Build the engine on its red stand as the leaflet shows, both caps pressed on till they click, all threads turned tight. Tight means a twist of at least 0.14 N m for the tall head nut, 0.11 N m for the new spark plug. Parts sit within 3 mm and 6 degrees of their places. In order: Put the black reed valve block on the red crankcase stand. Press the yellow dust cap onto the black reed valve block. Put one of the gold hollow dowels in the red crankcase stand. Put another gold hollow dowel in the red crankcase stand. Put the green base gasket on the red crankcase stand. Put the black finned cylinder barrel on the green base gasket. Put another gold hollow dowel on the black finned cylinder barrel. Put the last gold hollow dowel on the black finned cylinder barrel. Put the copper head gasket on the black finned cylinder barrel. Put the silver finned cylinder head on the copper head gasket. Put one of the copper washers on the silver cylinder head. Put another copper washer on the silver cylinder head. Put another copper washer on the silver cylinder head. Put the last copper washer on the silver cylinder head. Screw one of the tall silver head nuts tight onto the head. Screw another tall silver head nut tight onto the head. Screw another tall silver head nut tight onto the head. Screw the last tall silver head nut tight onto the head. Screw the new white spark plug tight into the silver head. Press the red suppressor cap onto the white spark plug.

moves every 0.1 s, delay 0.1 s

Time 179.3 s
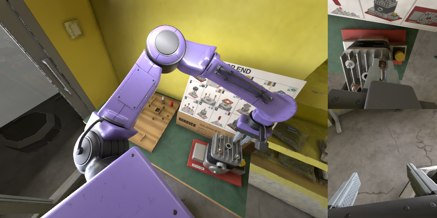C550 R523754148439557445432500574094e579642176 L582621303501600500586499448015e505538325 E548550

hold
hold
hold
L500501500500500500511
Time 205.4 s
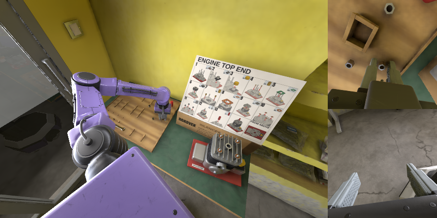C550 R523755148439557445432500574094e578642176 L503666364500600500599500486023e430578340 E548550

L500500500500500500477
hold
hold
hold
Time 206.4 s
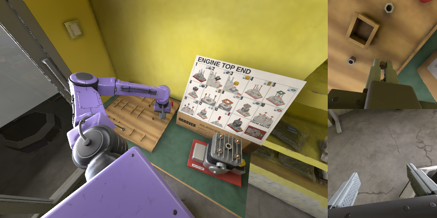C550 R523755148439557445432500574094e578642176 L502662363500600500599500486012e428578339 E548550

L485467453
L490466446
L507465445
L525464449500501501500
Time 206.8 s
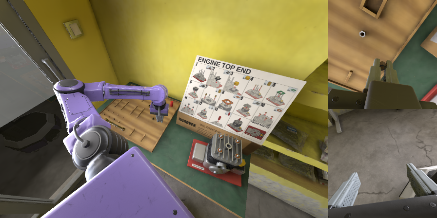C550 R523755148439557445432500574094e579642176 L499651349501600501599499485012e419580332 E548550

L543463450
L554461451499502501500e552478538
L560460450e566474538
L562459449e574471534
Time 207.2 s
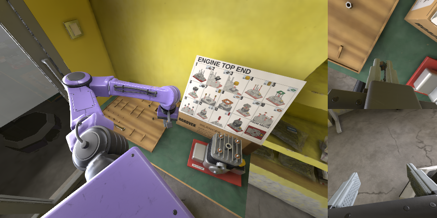C550 R523755148439557445432500574094e578642176 L511639333500600501599500484012e426576337 E548550

L563459448499501499500e578468527
L563458448e582465518
L563459448499501499500e584462508
L563459448499501500500e584461499
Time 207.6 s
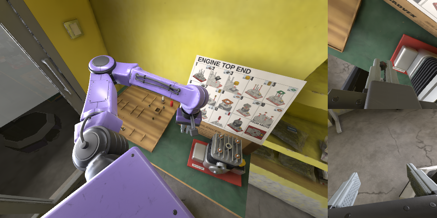C550 R523754148439557445432500574094e579642176 L531626317500600501599500483012e450566347 E548550

L562459448e581462490
L560461450499501500500e576465482
L552465456500501499500e563471479
L542474464e549479480
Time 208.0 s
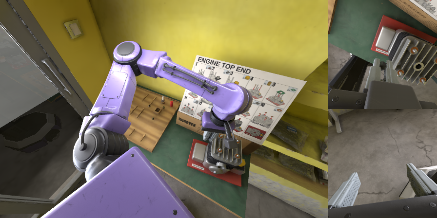C550 R523755148439557445432500574094e578642176 L550613302499600500598501482012e476554346 E548550

L528491476
L517507486499501499500
L508512494
L503509498
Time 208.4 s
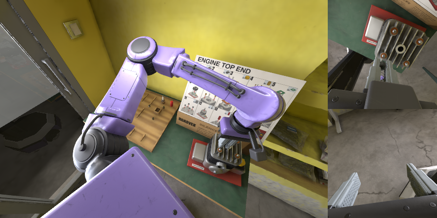C550 R523755149439557445432500574094e578642176 L559610294500600500598500481012e489549341 E548550

hold
hold
hold
hold
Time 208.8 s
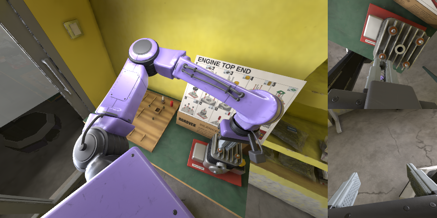C550 R523754148439557445432500574094e579642176 L560611294500600500598500481012e490550341 E548550

L500508500
L500515500
L500519500e504511503
L500518500e503511503
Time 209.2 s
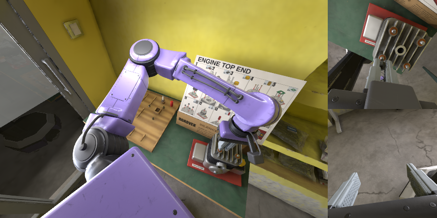C550 R523754148439557445432500574094e579642176 L560614294500600500598500481012e491551341 E548550

L500514500e503509502
L500510500e502506501
hold
hold
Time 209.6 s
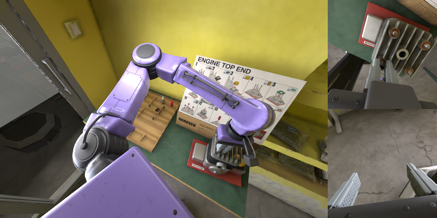C550 R523755148439557445432500574094e578642176 L560619294500600500598500481012e492554341 E548550

hold
L500501500500512500500
L500500500500526500500e501511503
L500500500500546500500
L500500500500562500500e503526506
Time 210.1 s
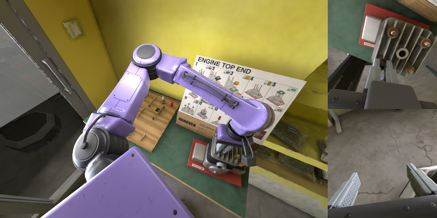C550 R523755148439557445432500574094e579642176 L560619294500600500596500471012e492555342 E548550

L500500500500572500500
L500500500500577500500e503532506
L500500500500578500500
L500500500500578500500e502531504
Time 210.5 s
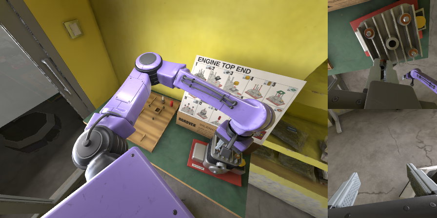C550 R523755148439557445432500574094e578642176 L560619294500600500552500415012e492563344 E548550

L500500500500578499500e503532502
L500500500500578499500
L500500500500579500500e503531500
L500500500500579500500
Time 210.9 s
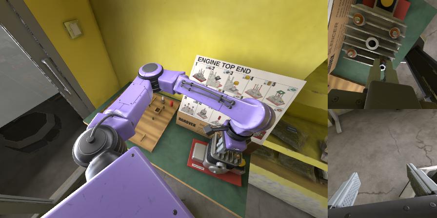C550 R523754148439557445432500574094e578642176 L560619294500600500469500405012e493573344 E548550

L500500500500579500500e506533496
L500500500500578499500
L500500500500578499500e505533494
L500501500500578499500
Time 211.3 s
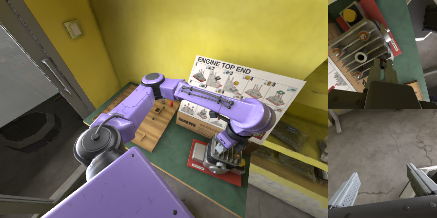C550 R523755148439557445432500574094e578642176 L560619294500600500407500463012e495582344 E548550

L500501500500579499500e503521495
L501501500500579499500
L501501500500579499500e501506498
L501501500500578500500e501503499
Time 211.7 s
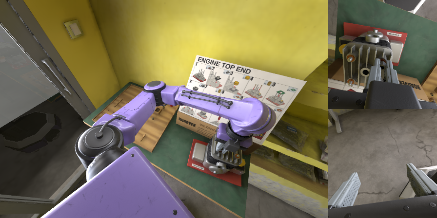C550 R523755148439557445432500574094e579642176 L560619294500600500412500548012e496590342 E548550

L501501500500578500500e499499501
L500501500500578500500e501501499
L500501500500579500500e499503500
L501501500500577500500e500500500
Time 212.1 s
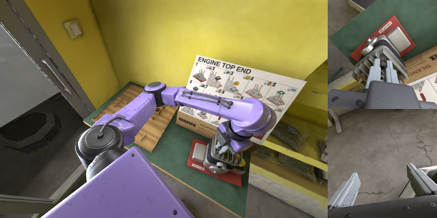C550 R523755148439557445432500574094e579642176 L560619294500600500480500598012e497590342 E548550

L501501500500567500500
L500500500500553500500e499498501
L500500500500533500500
L500500500500517500510
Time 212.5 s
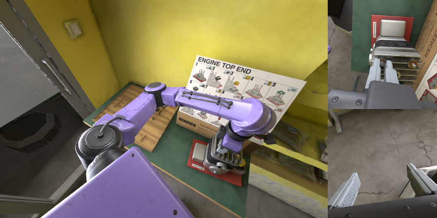C550 R523755148439557445432500574094e579642176 L560619294500600500554500584012e497591342 E548550

L500500500500506500509
hold
hold
L500500500500498500500
L500500500500488500500
